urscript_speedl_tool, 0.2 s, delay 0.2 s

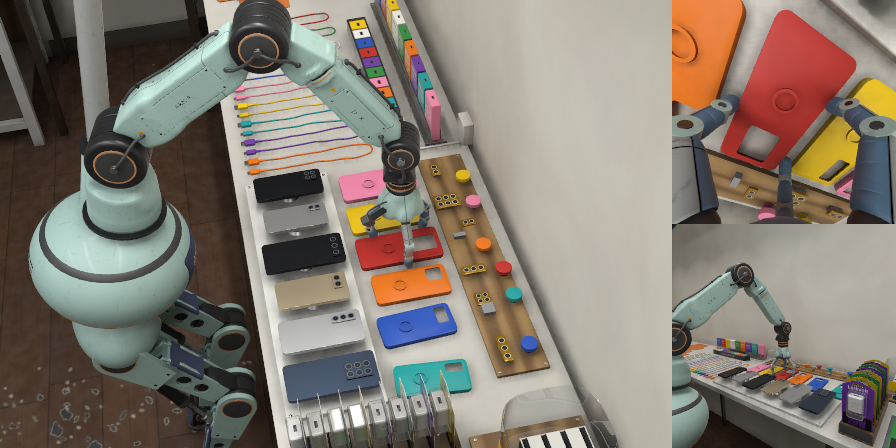R 53 1442 1352, -1 100 -1, -18 1 98, 105, tips 0 -62 147, 50 31 147, -51 31 147. Base. Camera 1458, -4 72 70, 100 6 0

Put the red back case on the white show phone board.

speedl(in_tool([0.066, -0.099, -0.142, 0.00, 0.00, 0.00]), a=5)
rq_move(94)
set_thumb([0.000, 0.000, 0.000])
set_index([0.000, 0.000, 0.000])
set_middle([0.000, 0.000, 0.000])
set_base([0.000, 0.000, 0.00])
